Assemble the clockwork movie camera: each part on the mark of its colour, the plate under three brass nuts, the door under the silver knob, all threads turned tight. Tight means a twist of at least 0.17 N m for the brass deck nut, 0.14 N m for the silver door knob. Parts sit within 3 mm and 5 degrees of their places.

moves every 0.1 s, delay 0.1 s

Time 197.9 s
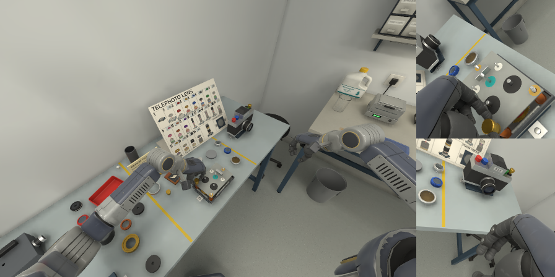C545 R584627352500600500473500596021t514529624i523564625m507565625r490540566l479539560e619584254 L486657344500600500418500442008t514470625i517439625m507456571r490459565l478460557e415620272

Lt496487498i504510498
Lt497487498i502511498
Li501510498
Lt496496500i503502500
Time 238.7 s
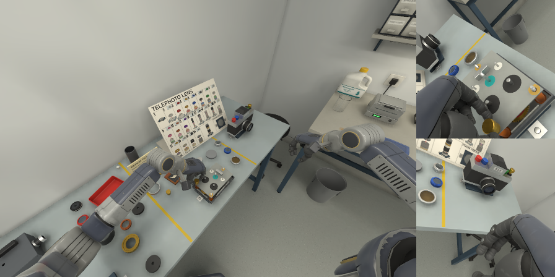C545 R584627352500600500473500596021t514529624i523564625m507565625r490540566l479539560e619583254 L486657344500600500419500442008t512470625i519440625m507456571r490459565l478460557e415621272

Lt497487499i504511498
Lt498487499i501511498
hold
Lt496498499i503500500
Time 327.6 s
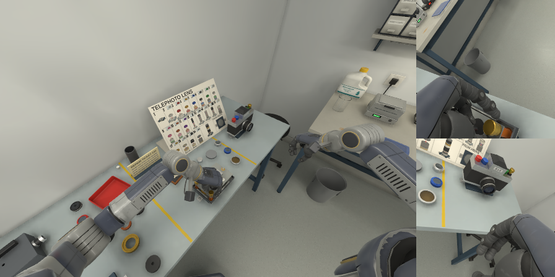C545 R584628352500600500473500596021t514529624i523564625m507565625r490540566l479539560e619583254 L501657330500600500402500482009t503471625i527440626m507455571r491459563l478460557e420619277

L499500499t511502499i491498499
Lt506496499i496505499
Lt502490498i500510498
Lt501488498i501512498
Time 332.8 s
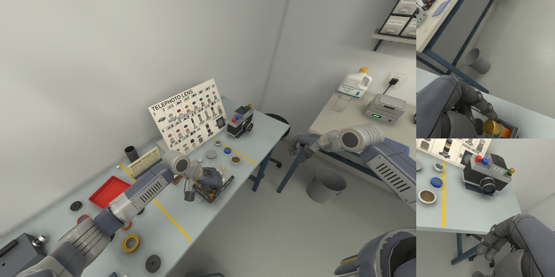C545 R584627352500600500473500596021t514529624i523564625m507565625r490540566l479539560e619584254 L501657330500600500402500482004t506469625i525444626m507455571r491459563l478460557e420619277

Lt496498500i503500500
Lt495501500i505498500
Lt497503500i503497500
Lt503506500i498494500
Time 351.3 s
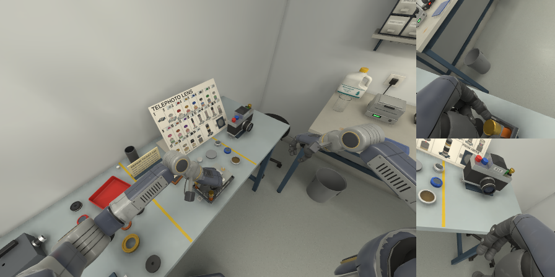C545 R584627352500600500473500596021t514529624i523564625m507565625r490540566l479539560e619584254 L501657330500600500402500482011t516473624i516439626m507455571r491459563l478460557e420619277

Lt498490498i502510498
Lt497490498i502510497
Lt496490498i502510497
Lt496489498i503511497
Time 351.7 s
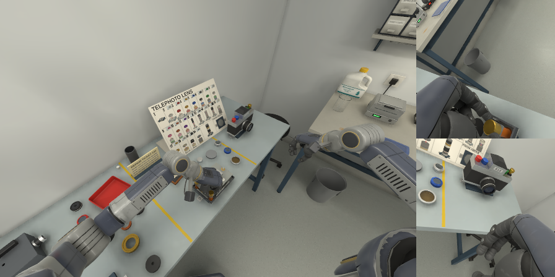C545 R584627352500600500473500596021t514529624i523564625m507565625r490540566l479539560e619584254 L501657330500600500402500482009t514472625i517441626m507455571r491459563l478460557e420620277

Lt496488498i504511497
Lt497487498i504512497
Lt498486498i503512497
Li501512497
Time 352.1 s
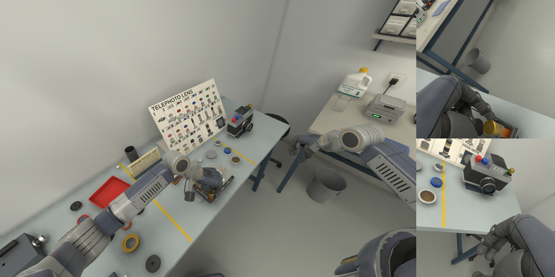C545 R584627352500600500473500596021t514529624i523564625m507565625r490540566l479539560e619584254 L501657330500600500402500482006t508470625i523443626m507455571r491459563l478460557e420619277

Lt501487498
Lt495498499i503501499
Lt494501499i505498499
Lt496502499i503497499
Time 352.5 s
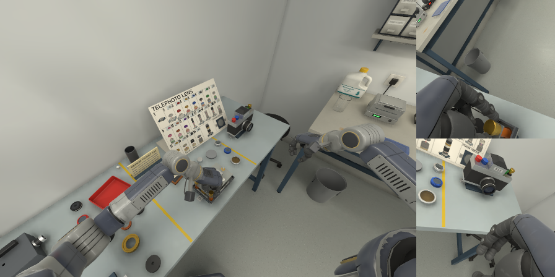C545 R584628352500600500473500596021t514529624i523564625m507565625r490540566l479539560e619584254 L501657330500600500402500482002t502467624i527445626m507455571r491459563l478460557e420619277

Lt503506500i498494500
Lt510508500i490493500
Lt514507500i486494500
Lt512503500i489498500
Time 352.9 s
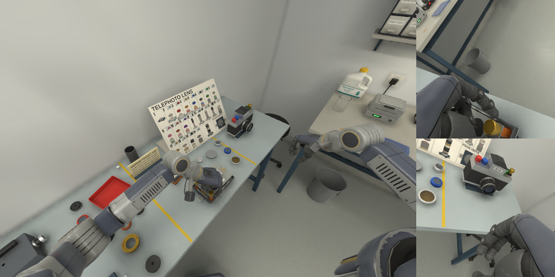C545 R584627352500600500473500596021t514529624i523564625m507565625r490540566l479539560e619584254 L501657330500600500402500482012t507473624i523438626m507455571r491459563l478460557e420620277

Lt507497500i495503500
Lt503491499i500509499
Lt501488498i502512498
Lt498490498i502511497
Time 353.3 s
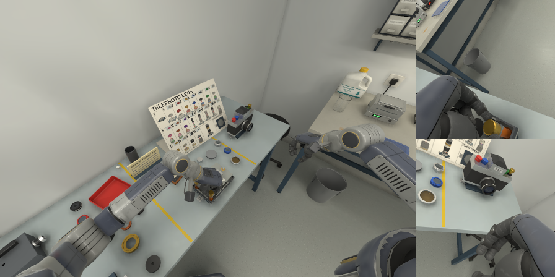C545 R584627352500600500473500596021t514529624i523564625m507565625r490540566l479539560e619584254 L501657330500600500402500482010t516472624i515440626m507455571r491459563l478460557e420620277

hold
Lt497490498i502510497
L499500499t496489498i503510497
Lt496488498i505511497
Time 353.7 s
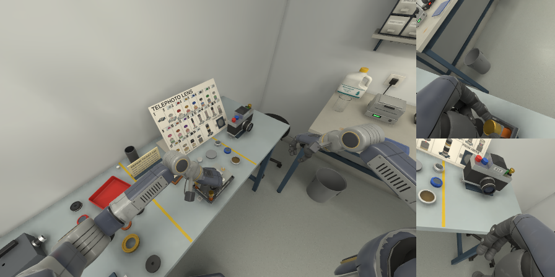C545 R584627352500600500473500596021t514529624i523564625m507565625r490540566l479539560e619584254 L501657330500600500402500482009t514472624i516441626m507455571r491459563l478460557e420620277

Lt496487498
Lt496487498i504512497
Lt497486498i502512497
Li501512497
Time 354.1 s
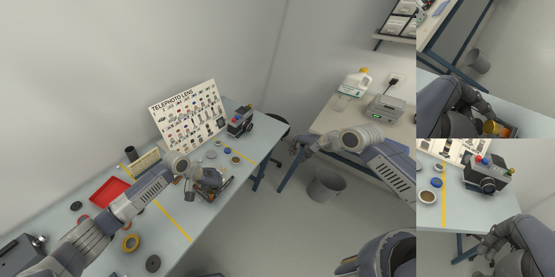C545 R584627352500600500473500596021t514529624i523564625m507565625r490540566l479539560e619584254 L501657330500600500402500482006t509470625i524443626m507455571r491459563l478460557e420620277

Lt493496499i502502500
Lt492499499i504498500
Li503497500
Lt500504500i500495500
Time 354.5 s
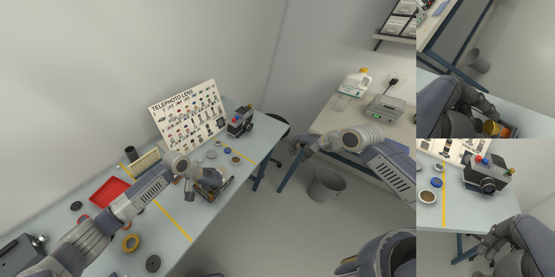C545 R584628352500600500473500596021t514529624i523564625m507565625r490540566l479539560e619584254 L501657330500600500402500482003t501468625i529445626m507455571r491459563l478460557e420620277

Lt507507500i493493500
Lt513507500i488493500
Lt514505500i488495500
Lt509500499i493501499
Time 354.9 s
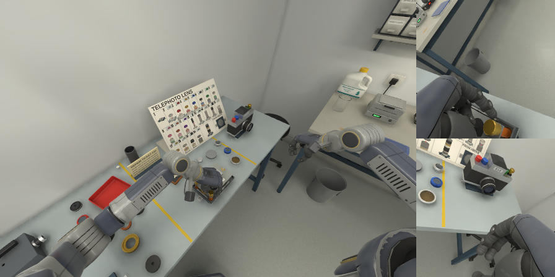C545 R584627352500600500473500596021t514529624i523564625m507565625r490540566l479539560e619584254 L501657330500600500402500482013t510474625i520437626m507455571r491459563l478460557e420620277

Lt504493499i498507499
Lt501489498i501512498
Lt498489498i501511498
hold
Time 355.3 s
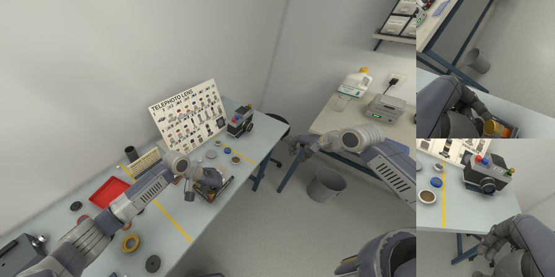C545 R584628352500600500473500596021t514529624i523564625m507565625r490540566l479539560e619583254 L501657330500600500402500482009t516472624i516440626m507455571r491459563l478460557e420620277

Lt497490498i502510497
Lt497489498i503510497
Lt496488498i504511497
Lt496488498i505511497
Lt496487498i504512497
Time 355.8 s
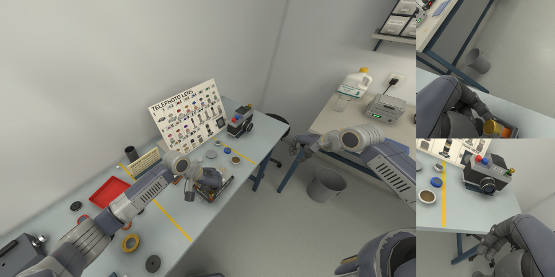C545 R584628352500600500473500596021t514529624i523564625m507565625r490540566l479539560e619584254 L501657330500600500402500482008t511471625i519441626m507455571r491459563l478460557e420620277

Lt497487498i503513497
Lt498486498
Lt495496499i503503499
Lt495499499i503500499
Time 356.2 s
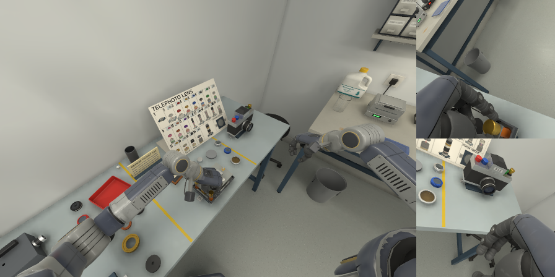C545 R584627352500600500473500596021t514529624i523564625m507565625r490540566l479539560e619584254 L501657330500600500402500482003t505468625i526445627m507455571r491459563l478460557e420620277

Lt494501499i504498499
Lt498503500i501497500
Lt504506500i496494500
Lt512508500i490493500
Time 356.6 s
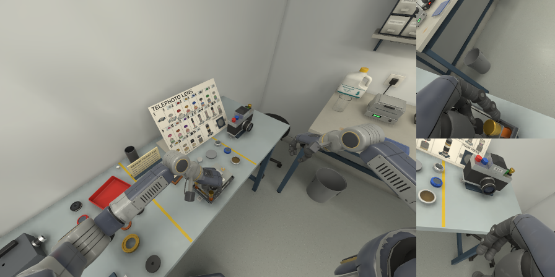C545 R584628352500600500473500596021t514529624i523564625m507565625r490540566l479539560e619584254 L501657330500600500402500482005t500469624i529443626m507455571r491459563l478460557e420620277

Lt515506500i487494500
Lt511502500i491498500
Lt506496499i496505499
Lt502490498i500511498
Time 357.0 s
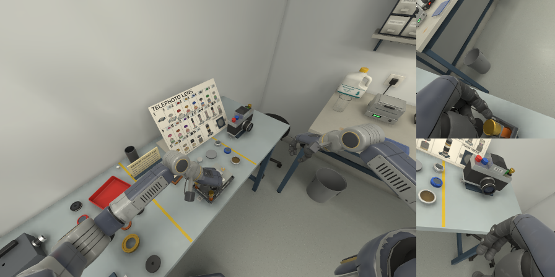C545 R584627352500600500473500596021t514529624i523564625m507565625r490540566l479539560e619584254 L501657330500600500402500482015t514475624i516436626m507455571r491459563l478460557e420620277

Lt501488498i501512498
Lt498490498
Lt497490498i502510497
Lt497490498i503510497
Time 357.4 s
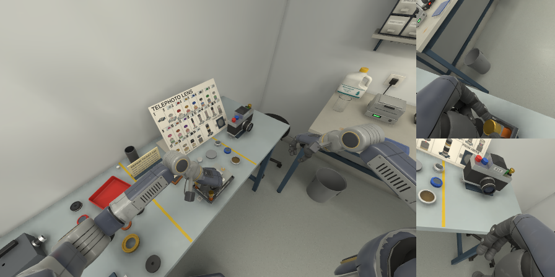C545 R584627352500600500473500596021t514529624i523564625m507565625r490540566l479539560e619583254 L501657330500600500402500482009t515472624i516441626m507455571r491459563l478460557e420620277

Lt496489498i504511497
Lt496488498i505511497
Lt495487498i504512497
Lt497487498i503512497
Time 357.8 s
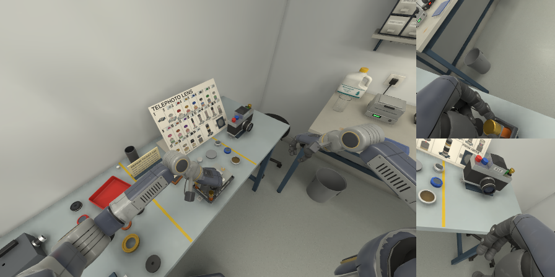C545 R584628352500600500473500596021t514529624i523564625m507565625r490540566l479539560e619584254 L501657330500600500402500482007t510470625i522442626m507455571r491459563l478460557e420620277

Lt498486498i501512496
Li499512497
Lt499491499i499507498
Lt495496499i502501499
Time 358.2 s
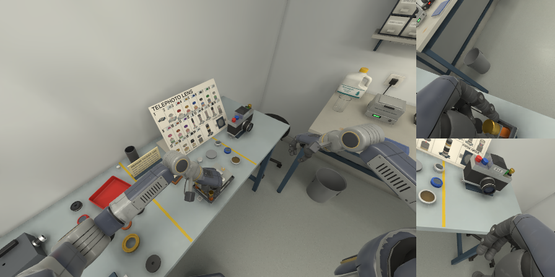C545 R584627352500600500473500596021t514529624i523564625m507565625r490540566l479539560e619584254 L501657330500600500402499482004t507469626i526446626m507455571r491459563l478460557e420620277

Lt492499499i504497500
Lt495501499i503496500
Lt501505499i498494500
Lt509507500i492493500
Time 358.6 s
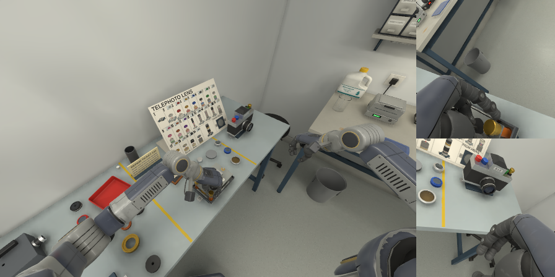C545 R584628352500600500473500596021t514529624i523564625m507565625r490540566l479539560e619584254 L501657330500600500402500482006t501469625i529442626m507455571r491459563l478460557e420619277

Lt513507500i488494500
Lt499500500i501500500
Lt499498500i501500500m500501501r500500501l500501501
Lt504499500i496496500m500501503r500500502l501501503
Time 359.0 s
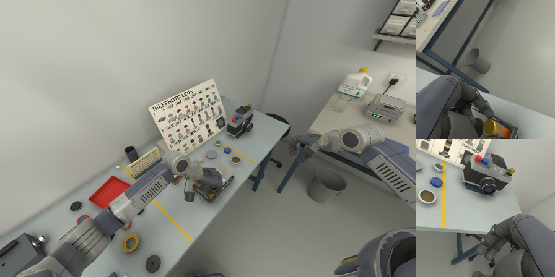C545 R584627352500600500473500596021t514529624i523564625m507565625r490540566l479539560e619584254 L501657330500600500402500482011t506473625i524438626m507455571r491459564l478460557e420620277

Lt509500500
Lr499500502
Li497499499
Lt501497499i498502499
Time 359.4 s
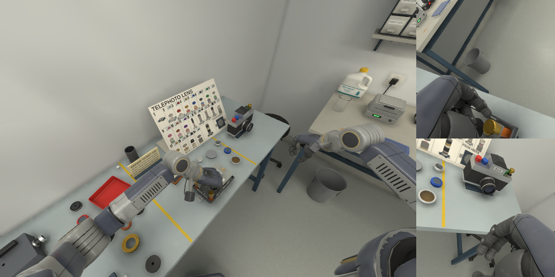C545 R584627352500600500473500596021t514529624i523564625m507565625r490540566l479539560e619584254 L501657330500600500402500482014t515473625i516434626m507456574r490459566l479461560e420620277

Lt500493500i499506500
Lt500499500i500505500
Li500505500
Li500506500
Lt500495499i500503499
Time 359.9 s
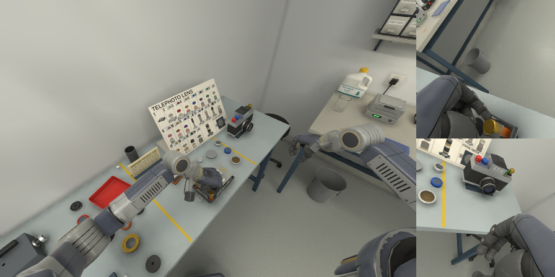C545 R584627352500600500473500596021t514529624i523564625m507565625r490540566l479539560e619584254 L501657330500600500402500482011t515473625i515438626m507456574r490459566l479461560e420620277

Lt501489498i501506498m500500498r500500498l500500498
Lt501488497i501507497m500500497r500500497
Lt501488497l501500497
Lt500490498m500500497r500500497
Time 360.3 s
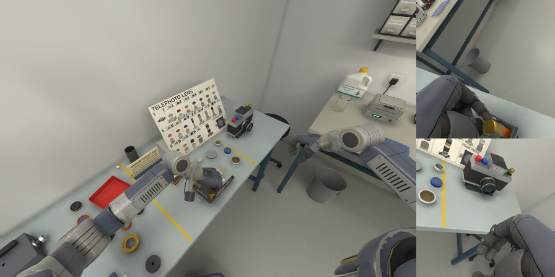C545 R584627352500600500473500596021t514529624i523564625m507565625r490540566l479539560e619584254 L501657330500600500402500482009t515471625i515440626m507456572r490460564l479460558e420620277

Li501508498m500500497r500500497l501500498
Lm500500497l500500498
Lm500500497r500500497l500500498
hold
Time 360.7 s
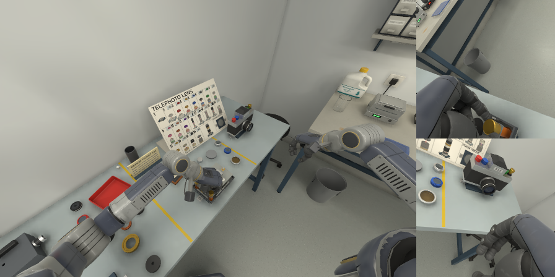C545 R584627352500600500473500596021t514529624i523564625m507565625r490540566l479539560e619584254 L501657330500600500402500482009t515471625i515440626m507456567r490460560l479460555e420620277

Lt501490497m500500497r500499497l500499498
hold
Lm500500497l500499498
hold
Lr500499499l500499499
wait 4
Lt501493498i501507498m500500501r500500501
Lt500502500i500498500m500500502r500500502l500500501
Lt500505500i500495500m500500503l500501502
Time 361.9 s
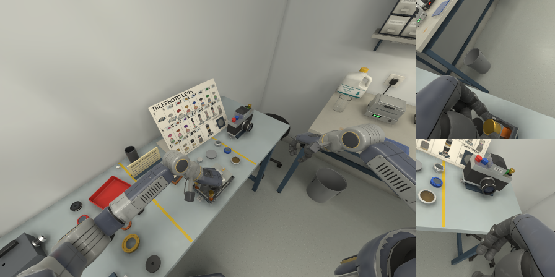C545 R584627352500600500473500596021t514529624i523564625m507565625r490540566l479539560e619584254 L501657330500600500402500482010t515472625i515439626m507456564r490458558l478458552e420620277

Lr500501502l500501502
Lt501502500i499497500m500500502r500501502l501501502
Lm500500502r500501502l501500502
Lr500500502
Lt501497500i500503500m500500502
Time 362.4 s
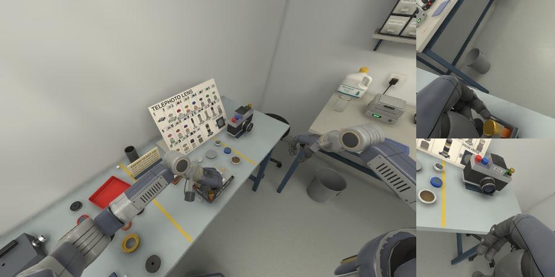C545 R584627352500600500473500596021t514529624i523564625m507565625r490540566l479539560e619584254 L501657330500600500402500482015t516476625i515435626m507456568r490459561l478459555e420620277

Lt501492499i501508499r500500501l500500501
Lt501488498i502512498r500500501
Lt498489498i502511498m500500501
Lr500500501
Lt497490498i502510497
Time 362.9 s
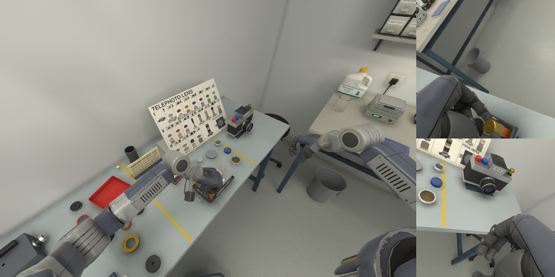C545 R584627352500600500473500596021t514529624i523564625m507565625r490540566l479539560e619584254 L501657330500600500402500482009t515471625i516440626m507456570r490459563l478459556e420620277

Lt496489498i503510497l500500501
Lt495489498i504510497
Lt495488498i504511497
Lt495487498i504511497m500500501
Lt496486498i503512497
